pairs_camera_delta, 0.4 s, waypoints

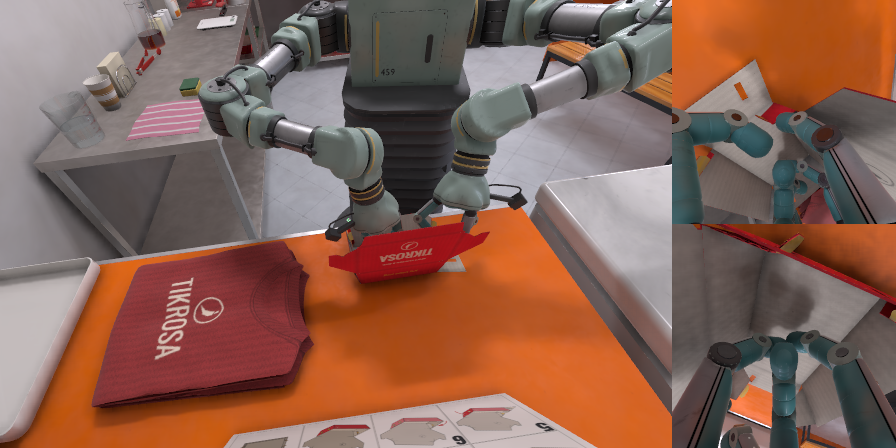R 108 58 666, 33 73 60, 8 -65 76, 7, tips 0 -4 141, 9 6 147, 17 -10 108. L 214 46 622, -11 92 38, 16 40 -90, 10, tips 0 0 146, 17 -9 108, -17 -10 108. Base. Camera 571, -8 -67 -74

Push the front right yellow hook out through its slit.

R: position x=+1 y=+13 z=+13 grip=-2 thumb thumb_x=+0 thumb_y=+0 thumb_z=+0 index index_x=-2 index_y=-2 index_z=-2 middle middle_x=+0 middle_y=+0 middle_z=+0 | L: position x=-2 y=+2 z=+3 rotation rx=-0.1 ry=+0.3 rz=+0.0 grip=+1 thumb thumb_x=+0 thumb_y=+0 thumb_z=+0 index index_x=+0 index_y=+0 index_z=+0 middle middle_x=+1 middle_y=+0 middle_z=+0 | base forward=+0 left=+0 turn_left=+0.0
